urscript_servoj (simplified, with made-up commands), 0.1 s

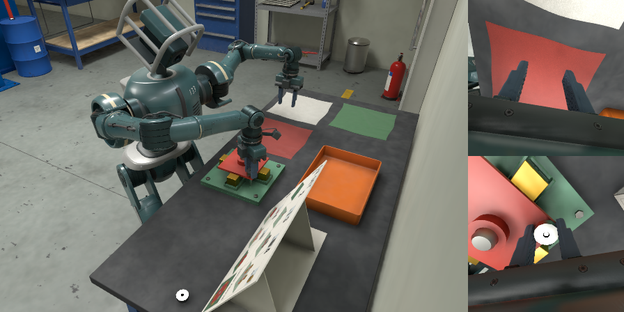R joints 108 0 -100 86 -73 81 7, 404 83 81, 2 -1 -100, 97 -23 2, 29. L joints 84 126 -71 123 -75 99 -72, 182 506 112, 3 -7 -100, 94 34 0, 50. Torso joints 314. Base. Camera 1071 -571 819, -61 53 -58, 66 75 -1
right: servoj([1.8776, -0.0016, -1.7528, 1.5085, -1.2730, 1.4217, 0.1216])
right: rq_move(187)
left: servoj([1.4736, 2.2067, -1.2395, 2.1388, -1.3068, 1.7253, -1.2553])
left: rq_move(139)
set_torso([0.314])
set_base([0.000, 0.000, 0.0000])

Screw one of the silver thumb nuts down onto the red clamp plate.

right: servoj([1.8953, -0.0040, -1.7728, 1.5086, -1.2511, 1.4021, 0.4112])
right: rq_move(194)
set_base([0.000, 0.000, -0.0001])
